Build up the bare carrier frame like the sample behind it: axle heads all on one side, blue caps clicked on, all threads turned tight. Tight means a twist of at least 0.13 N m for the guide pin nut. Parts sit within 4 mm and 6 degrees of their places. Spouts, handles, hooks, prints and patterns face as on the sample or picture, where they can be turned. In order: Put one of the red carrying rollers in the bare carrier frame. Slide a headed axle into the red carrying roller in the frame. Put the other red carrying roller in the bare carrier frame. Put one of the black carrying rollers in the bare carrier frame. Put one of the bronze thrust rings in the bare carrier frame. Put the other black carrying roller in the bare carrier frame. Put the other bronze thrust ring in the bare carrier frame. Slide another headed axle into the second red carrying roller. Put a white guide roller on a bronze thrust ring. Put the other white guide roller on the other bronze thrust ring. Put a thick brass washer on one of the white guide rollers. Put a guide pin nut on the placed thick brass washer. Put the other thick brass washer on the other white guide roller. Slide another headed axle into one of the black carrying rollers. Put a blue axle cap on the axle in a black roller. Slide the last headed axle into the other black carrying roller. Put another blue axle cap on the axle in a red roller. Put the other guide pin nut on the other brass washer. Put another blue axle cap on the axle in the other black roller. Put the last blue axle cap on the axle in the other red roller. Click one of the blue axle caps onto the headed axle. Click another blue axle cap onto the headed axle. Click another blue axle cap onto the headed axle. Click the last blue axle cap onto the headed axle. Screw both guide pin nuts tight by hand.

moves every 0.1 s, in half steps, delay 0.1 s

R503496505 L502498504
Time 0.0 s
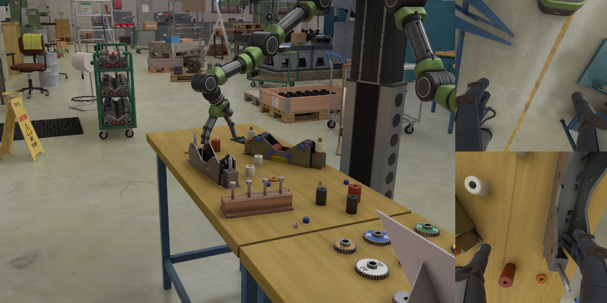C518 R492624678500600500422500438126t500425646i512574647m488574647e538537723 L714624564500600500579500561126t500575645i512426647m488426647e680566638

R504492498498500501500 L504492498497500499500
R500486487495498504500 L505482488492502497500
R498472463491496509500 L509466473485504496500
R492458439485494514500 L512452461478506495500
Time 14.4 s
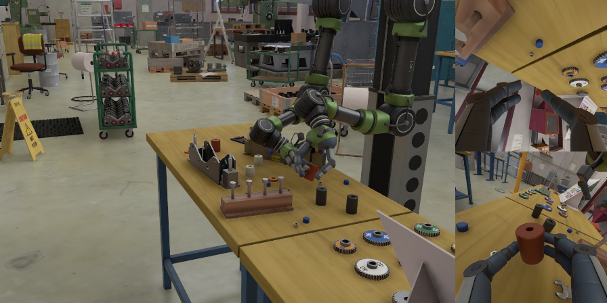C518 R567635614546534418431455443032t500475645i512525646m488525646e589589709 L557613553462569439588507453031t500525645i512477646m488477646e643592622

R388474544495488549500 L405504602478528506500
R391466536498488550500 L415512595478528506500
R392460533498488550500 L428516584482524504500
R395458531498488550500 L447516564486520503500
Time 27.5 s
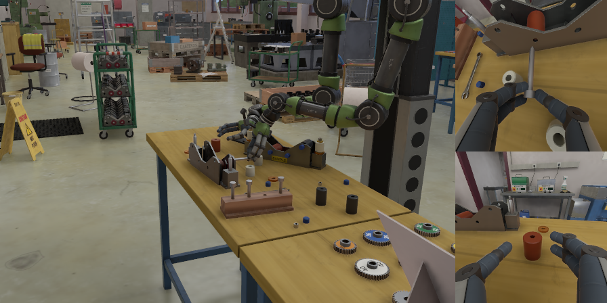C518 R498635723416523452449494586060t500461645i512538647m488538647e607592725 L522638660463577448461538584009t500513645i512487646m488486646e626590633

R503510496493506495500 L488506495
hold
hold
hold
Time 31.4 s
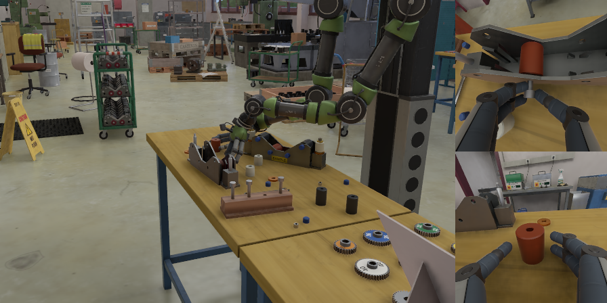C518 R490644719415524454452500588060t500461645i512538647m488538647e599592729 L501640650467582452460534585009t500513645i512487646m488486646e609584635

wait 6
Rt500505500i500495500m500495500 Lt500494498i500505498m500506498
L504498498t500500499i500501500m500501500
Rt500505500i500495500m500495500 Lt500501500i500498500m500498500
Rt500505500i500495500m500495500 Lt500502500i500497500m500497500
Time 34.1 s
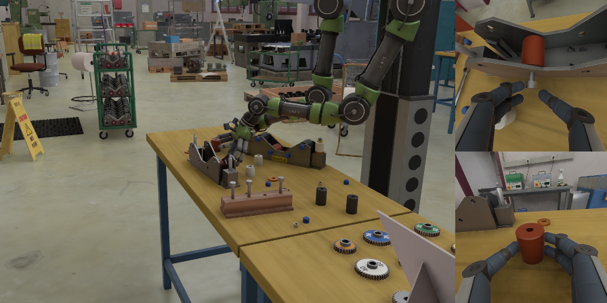C518 R490644719415524454452500588034t500474644i512526647m488525646e599592729 L506639651467581452460534585022t500520645i512481647m488481646e612586634

L514488475
L506490475
L494492478
R502494499 L485494483
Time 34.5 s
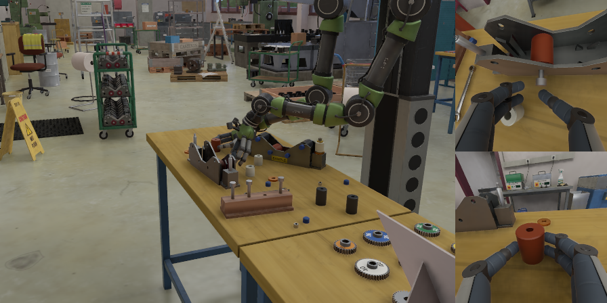C518 R490644719415524454452500588034t500474644i512526647m488525646e599592729 L508638648467582452460534585022t500520645i512481647m488481646e615587633

R503484501 L480496487
R503476501 L484498490t500500501
R504472498
R504476498 L501500497
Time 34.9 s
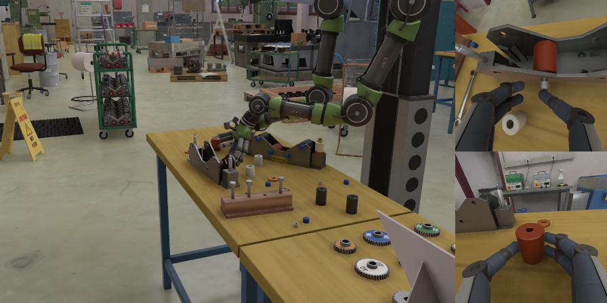C518 R490643719415524454452500588034t500474644i512526647m488525646e600592729 L505637646467581452460534585022t500520645i512481647m488481646e613586633

R504482498 L507498501
R502490499 L515496504
L521492507
L522492509
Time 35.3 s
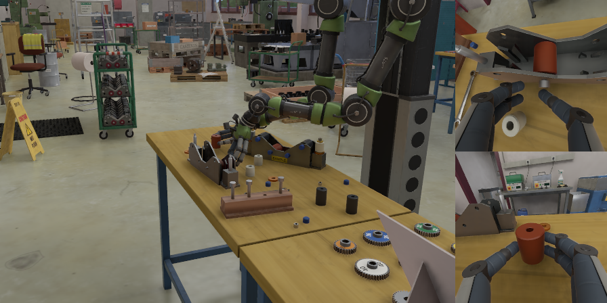C518 R490640719415524454452500588034t500474644i512526647m488525646e602592728 L505637646467581452460534585022t500520646i512481647m488481646e613586633

hold
hold
hold
hold
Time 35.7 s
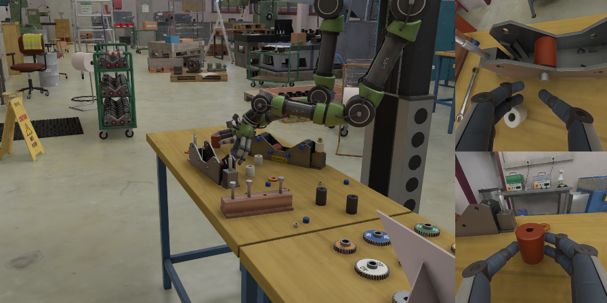C518 R490640719415524454452500588034t500474644i512526647m488525646e601592728 L508636647467581452460534585022t500520646i512481647m488481646e615587632

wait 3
R501494497505496502500 L509492496500504500500t500508499i500492500m500492500
R497490495509492505500 L517484489498510501500t500516499i500484500m500484500
R491484491520484508500 L533472477499520503500
R487478486527478514500 L548464465497530504500t500509500
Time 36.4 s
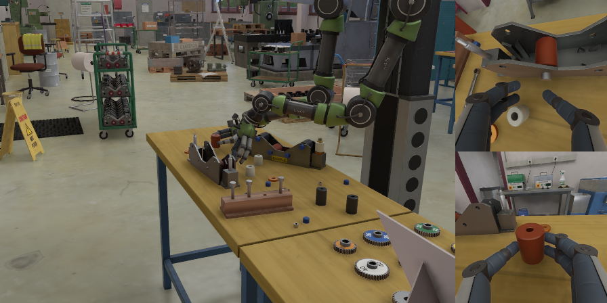C518 R489639719416524452450497587034t500474644i512526647m488525646e601592728 L509635646466581453463534586042t500530645i512472647m488472646e616587632

R483472484534474515500 L557458452495536504500m500496500
R481468480537472517500 L561458443495542504500
R480466481539470516500 L563470433495544504500
R480466481539470516500 L564484426495544503500
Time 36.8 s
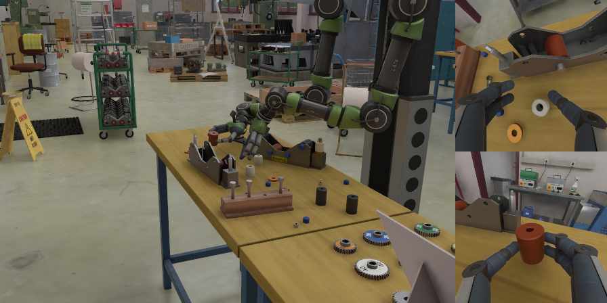C518 R486635716421527445440477576034t500474644i512526647m488525646e598592729 L517629639455579459480536591054t500536645i512465647m488465646e627590627

R480468481539470516500 L566498421493544504500
R479466479537470517500 L565508419492544502500
R479466479537470517500 L568518420492544502500
R480466478537468517500 L568524420492544502500
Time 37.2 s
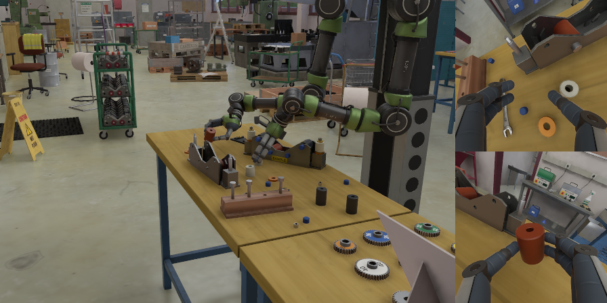C518 R483630713428532439431456558034t500474644i512526647m488525646e593591731 L527628627445577469503539592054t500536645i512465647m488465646e641592623

R480464478538468519500 L567526423493542504500
R480464477538468519500 L561526430487544502500
R480464477538470519500 L542518450465560493500
R481464474539470516500 L523510473441582484500
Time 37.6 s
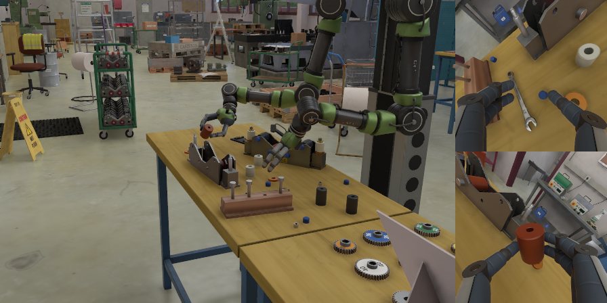C518 R479625709436539434429439534034t500474644i512526647m488525646e587590731 L537633615438575480525544586054t500536645i512465647m488465646e652592624

R480464472539470516500 L509502491421598476500
R479464470539470516500 L502500499413606473500
R479462470537470517500 L500498500409606473500
R481460467537468517500 L503498501409608473500
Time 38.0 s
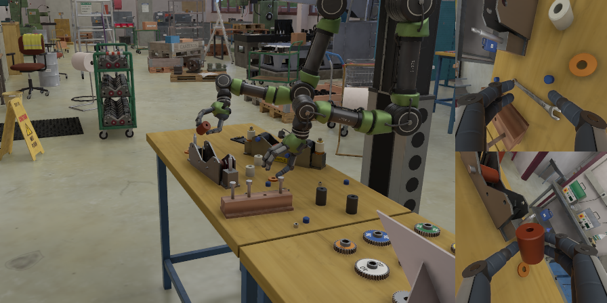C518 R476620705443548433431427507034t500474644i512526647m488525646e582589730 L539634613436575482566565536054t500536645i512465647m488465646e649592623

R482460464537468517500 L503498501409608473500
R485460461537468517500 L504498500408608472500
R486460458539470516500 L502498499409606473500
R488462453538470515500 L502498499409606473500
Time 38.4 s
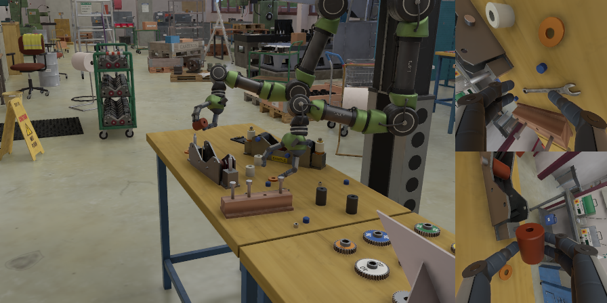C518 R473614699450557435440423479034t500474644i512526647m488525646e575587728 L539634613437575482574553459054t500536645i512465647m488465646e647592623

R492464448538470515500 L502500499409608473500
R497470444538470515500 L502500499409608473500
R500476442540468514500 L504498498409608473500
R505484437540468514500 L504498500410608475500
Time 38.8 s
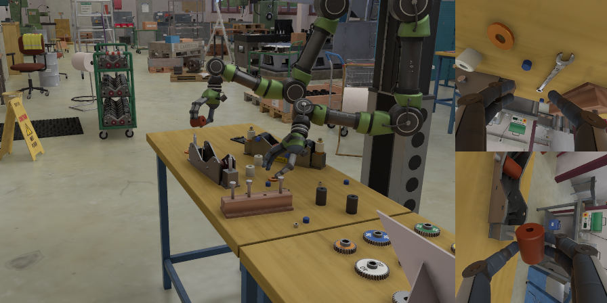C518 R471609691455567440453426453034t500474644i512526647m488525646e570585724 L539634613437576482536508407054t500536645i512465647m488465646e651592622

R508494436539468512500 L504500500408608476500
R510502435538468510500 L504500500413604476500
R514508437539468507500 L505500497434574479500
R514510442538470506500 L509498496460540482500
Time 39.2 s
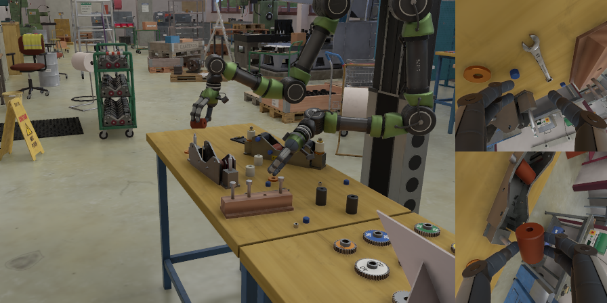C518 R472609681461577449468437430033t500475644i512526647m488525646e568584717 L539634613437576481476458412054t500536645i512465647m488465646e661591619

R511508459529478504500
hold
L502498499499500498500
L503498501
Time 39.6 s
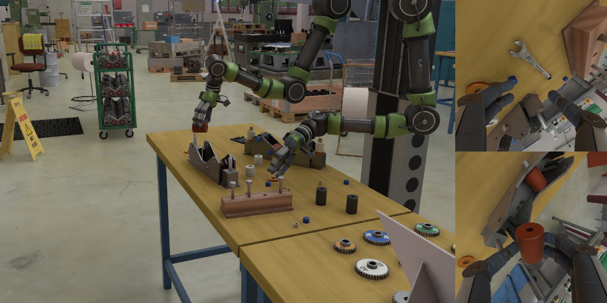C518 R474610674465583457478448418033t500475644i512526647m488525646e566582712 L540633612440577479464450421054t500536645i512465647m488465646e663590619

Rt500519494i500482494m500484495
hold
hold
hold
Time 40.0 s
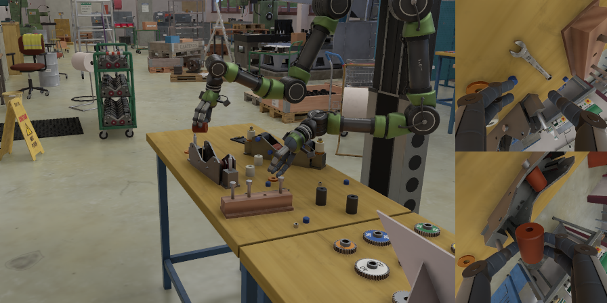C518 R474610674465583457478448418033t500474644i512526646m488524646e566582712 L540633612440577478464450421054t500536645i512465647m488465646e663590619

L500500500
hold
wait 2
R506504486513490503500 L508498494492496488500
R512510470524478504500 L514496487484494477500
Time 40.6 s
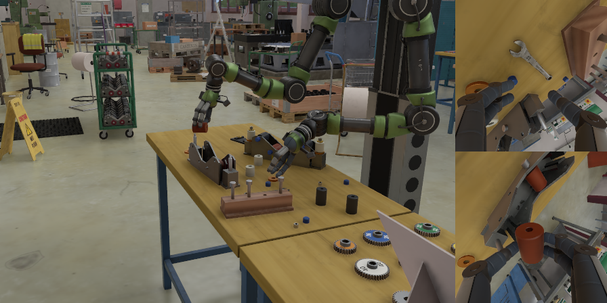C518 R474610674465583457478448418033t500474645i512526646m488524646e566582712 L540634612441577478464450421054t500536645i512465647m488465646e663590619

R515516457535470503500 L518494482476490465500
R516518456538466504500 L521494479474490461500
R515520459539466503500 L522496476473488458500
R515522463540466505500 L522496476474488457500
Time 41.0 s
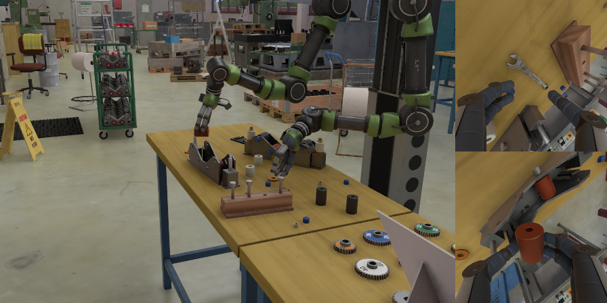C518 R475613669469589465491461408033t500474645i512526646m488524646e566581707 L542633609454583468460448425054t500536645i512465647m488465646e659591619

R514522469538466506500 L521496479474488457500
R514522473538464506500 L521496479476488456500
R513524476538464504500 L523498480476488456500
R512524479538464504500 L523498480476488456500
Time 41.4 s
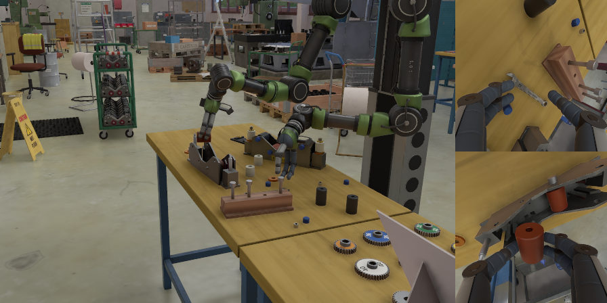C518 R478617663472594482513485402033t500474645i512526646m488524646e567580702 L546633604480585451451448430054t500536645i512465647m488465646e651592621

R514524482536464505500 L525500479478490455500
R513522485536464505500 L523502480480490454500
R513520489534466506500 L525504479482490453500
R510518493529470504500 L525508479483490452500
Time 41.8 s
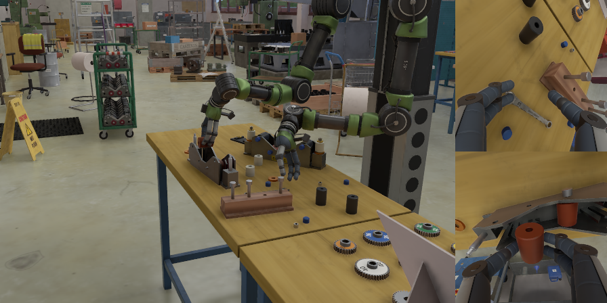C518 R479622661472596496533506406033t500474645i512526646m488524646e569580699 L551633600505580441442454433054t500536645i512465647m488465646e643592624

R507520496521480503500 L526510476485490452500
R505520497512488501500 L526510476488488453500
R503516501 L527510473490488452500
L527510473491488451500
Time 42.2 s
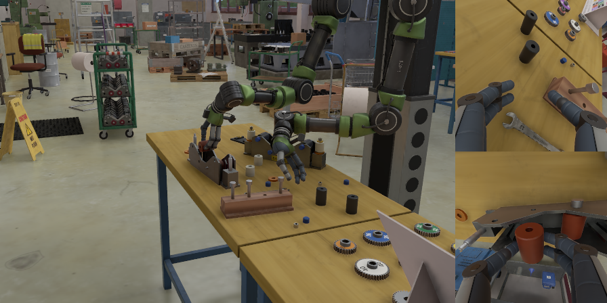C518 R480625660471596504543517412033t500474645i512526646m488524646e570580697 L555635596529570435436465432054t500536645i512465647m488465646e635592625

L529508472491490451500
L531506472494490452500
L532502471494490452500
L532500469494490452500
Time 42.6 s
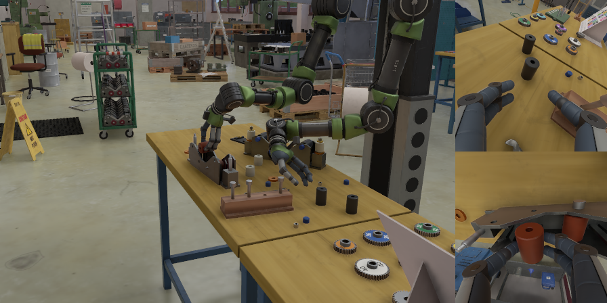C518 R480626660471596504544517412033t500474645i512526646m488524646e571580697 L560636592551556435432480429054t500536645i512465647m488465646e628591626

L530500470496490455500
L524502472496492460500
L517502480498494470500
L511502486498496479500
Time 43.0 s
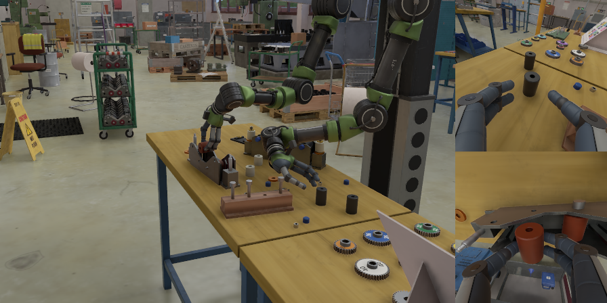C518 R480626660471596504544517412033t500474645i512526646m488524646e571581697 L565636587567539437433495426054t500536645i512465647m488465646e622589626

hold
L505500497
hold
hold
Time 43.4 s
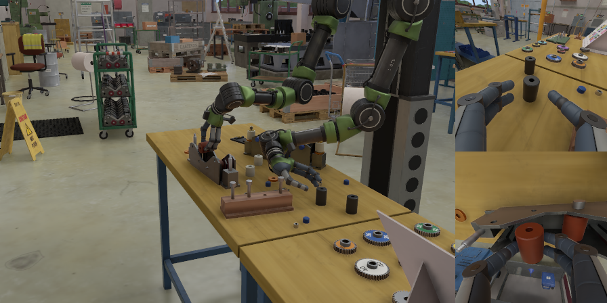C518 R480626660471596504544517412033t500474645i512526646m488524646e571581697 L566636585570534438434500425054t500536645i512465647m488465646e620589625

hold
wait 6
R503500501498498505500 L510510493
R505502502497496508500 L516520483
R505508502495496509500 L528534475
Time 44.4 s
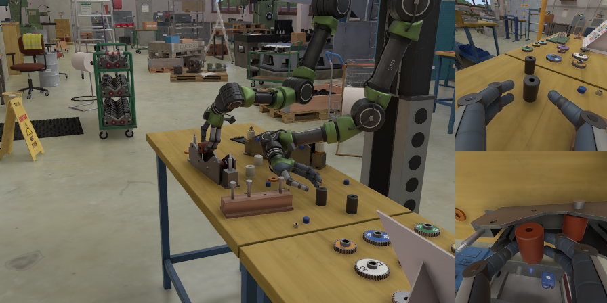C518 R480626660470595504544517412033t500474645i512526646m488524646e571581697 L566637585570534438434500425054t500536645i512465647m488465646e620589625

R505514502497498508500 L532538471
R504524500 L530536474
R504532500 L523528480
R502540499 L514518488
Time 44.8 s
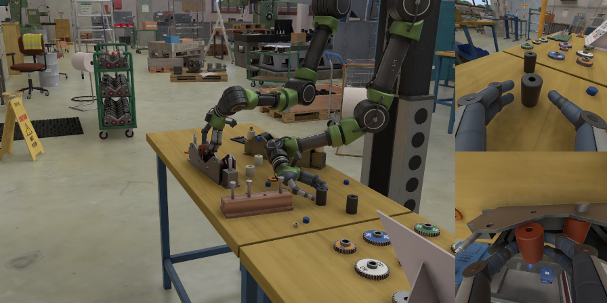C518 R481629660466594502544518412033t500474645i512526646m488524646e573582699 L571643580570534438434500425054t500536645i512465647m488465646e622589624

R501546502
R501544502
R503538501
R503526501
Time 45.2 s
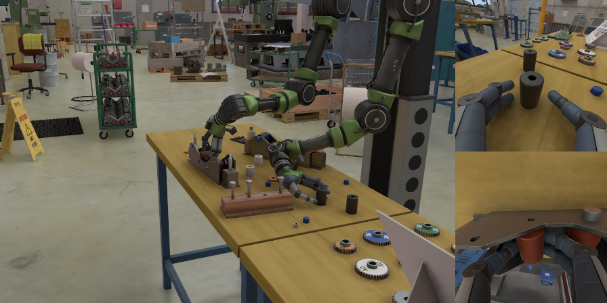C518 R480636660466594502544518412033t500474645i512526646m488524646e573582699 L572644579570534438434500425054t500536645i512465647m488465646e623590624

R503518501
hold
hold
hold
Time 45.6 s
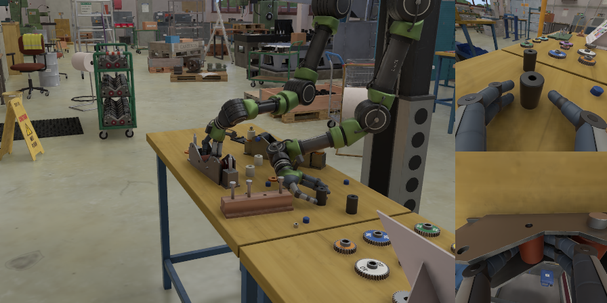C518 R481639660466594502544518412033t500474645i512526646m488524646e573582699 L572644579570534438434500425054t500536645i512465647m488465646e623590624

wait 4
Rt500510498i500491498m500492498 Lt500495500i500505500m500505500
Rt500501500i500499500m500499500
Rt500499500i500502500m500502500 Lt500495500i500505500m500505500
Rt500498500i500503500m500503500 Lt500495500i500505500m500505500
Rt500497500i500503500m500504500 Lt500495500i500505500m500505500
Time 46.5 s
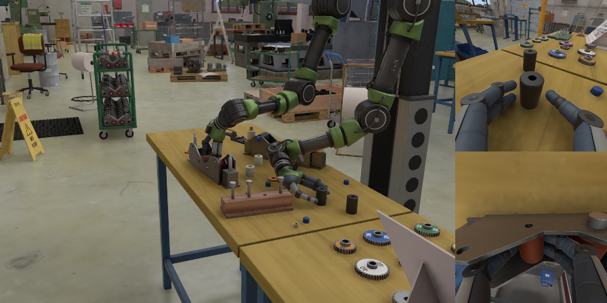C518 R481639660466594502544518412036t500473645i512527647m488526646e573582699 L572644579570534438434500425045t500531645i512469647m488469646e623590624

Rt500494500i500505500m500506500 Lt500495500i500505500m500505500
Rt500493500i500504500 Lt500495500i500505500m500505500
Rt500493500 Lt500495500i500505500m500505500
Rt500494500 Lt500495500i500505500m500505500
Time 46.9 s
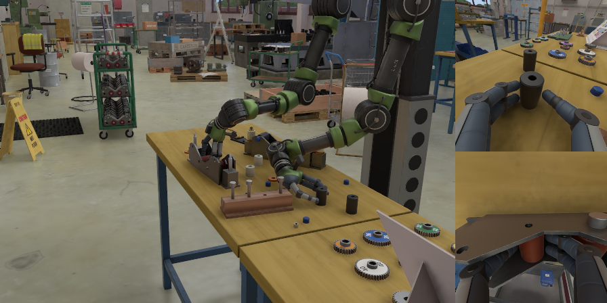C518 R480639660466594502545518412046t500469645i512532647m488531646e573582699 L572644579570534438434500425034t500526645i512475647m488475646e623590624

Rt500495500 Lt500501500i500501500m500505500
Lt500496499i500504499m500502499
Rt500498501 Lt500488496i500510497m500508498
Lt500479492i500515495m500513495
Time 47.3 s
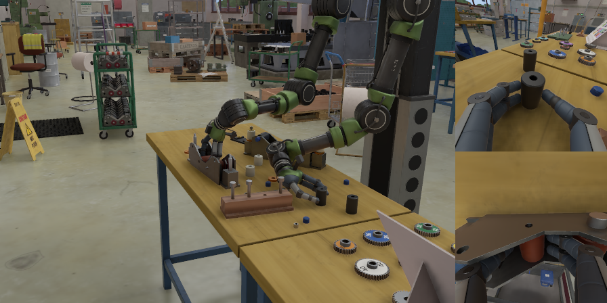C518 R480639660466594502545518412052t500463645i512533647m488532646e573582699 L572644579570534438434500425030t500525646i512477647m488478647e623590624

Rt500500501 Lt500478491i500517494m500515495
R504492500t500501500 Li500518494m500516494
R507478501t500502500
R509460500t500502500 Lt500481493m500517494
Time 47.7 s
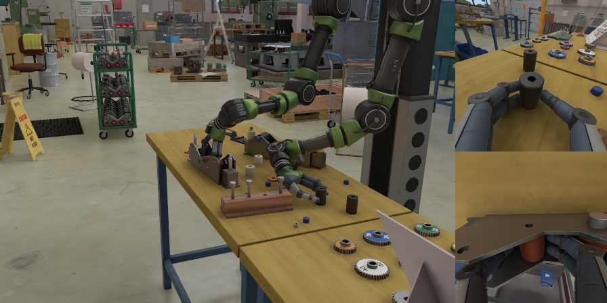C518 R481639660466594502545518412053t500463646i512533647m488532646e573582699 L572644579570534438434500425026t500521644i512477647m488478646e623590624

R512440501t500502500
R513434500t500502500
R512444501
R509462500
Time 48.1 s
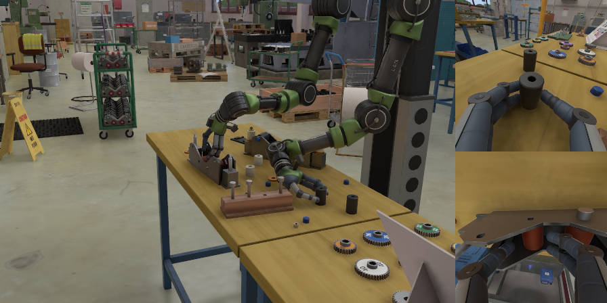C518 R482633660466594502545518412051t500464646i512533647m488532646e575583700 L572644579570534438434500425026t500521644i512477647m488478646e623590624

hold
hold
hold
L503494501
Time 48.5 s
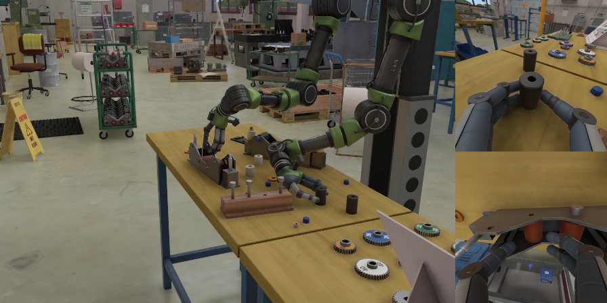C518 R483627660466594502544518412050t500465646i512533647m488532646e575583700 L572644579570534438434500425026t500521644i512477647m488478646e623590624

L503484501
L503476501
L500472500
L500476500
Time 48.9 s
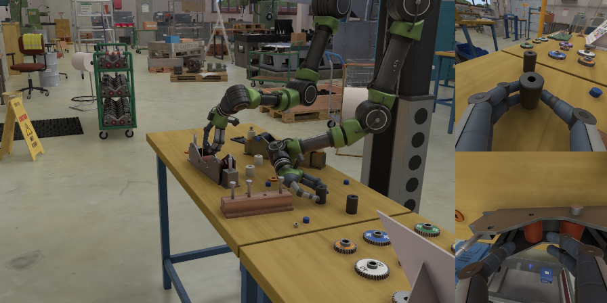C518 R483627660466594502544518412050t500465646i512533647m488532646e575583700 L572643579570534438434500425026t500521644i512477647m488478646e624590624

hold
L503492501
hold
hold
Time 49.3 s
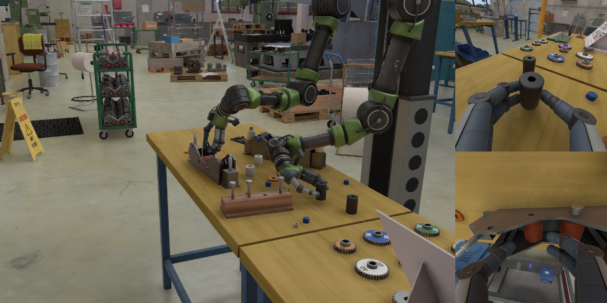C518 R483627660466594502544518412050t500465646i512533647m488532646e575583700 L572640579570534438434500425026t500521644i512477647m488478646e625590624

hold
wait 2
R498486510498502501500 L494492510502498504500
R493470521497504504500 L485486523504494509500
R491450549495510509500 L466472544510488520500
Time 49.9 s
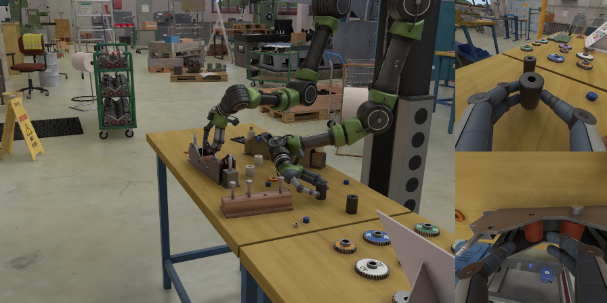C518 R483626660466594502544518412050t500466646i512533647m488532646e575583700 L572639580570535438434500425026t500521644i512477647m488478646e625590624

R495438576495516512500 L448464561512482530500
R507442606493522512500 L430456575516478537500
R521452624493524512500 L421456579519476539500
R532468633493524512500 L413458581520476541500
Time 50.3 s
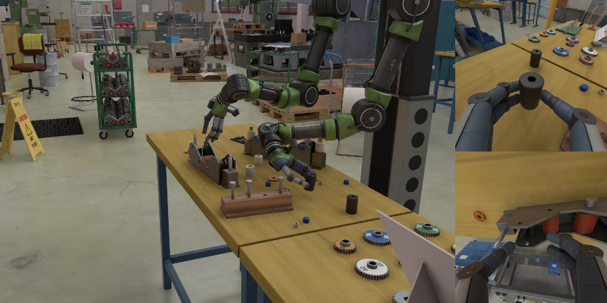C518 R482617673461592502535517408050t500466646i512533647m488532646e577585705 L563635590569550448442495419026t500521644i512477647m488478646e620589625

R538478637495524512500 L410458580522476540500
R545488636495524512500 L407460579520476541500
R546492635495524512500 L406460577522476540500
R548496634495524509500 L406460577522476540500
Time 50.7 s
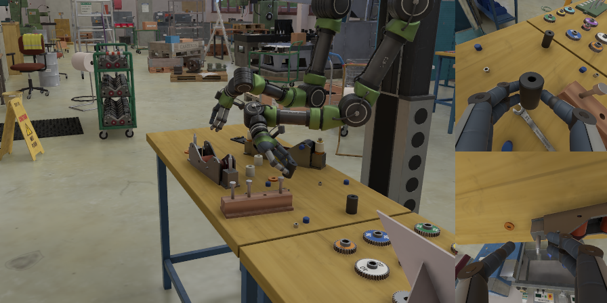C518 R487614695455589504521515403050t500466646i512533647m488532646e587590715 L548629603560571464455493411026t500521644i512477647m488478646e609585628

R549498632495524509500 L406460577522476540500
R547498622495522509500 L407460579522476540500t500482494i500519493
R544498608497520508500 L407460579520476541500
R535498581499514507500 L409460578520476541500
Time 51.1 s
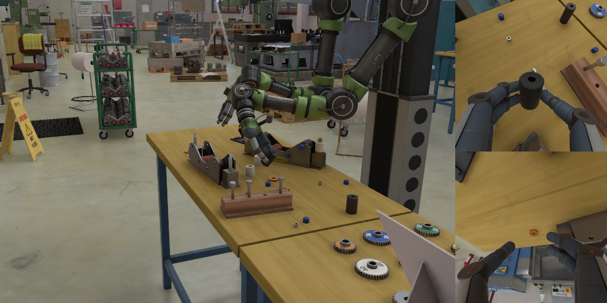C518 R495613716451587507508512401050t500466646i512533647m488532646e599592724 L532623616546587480468495405027t500521644i512477647m488478646e598580630

R525498555500510504500 L411460577521476539500
R514500529499506503500 L415462577521474539500
L418464578521472539500
L422470576520470537500
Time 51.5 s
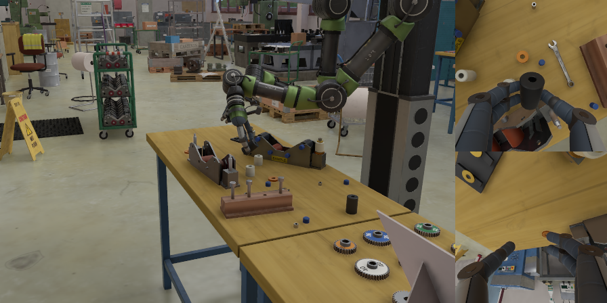C518 R498613725450586509502511401050t500466646i512533647m488532646e606592726 L516617629527596496482501402027t500522645i512478646m488479646e590574633

L424476577522468536500
L428484576521466534500
L430490575521466534500
L431494572520464532500
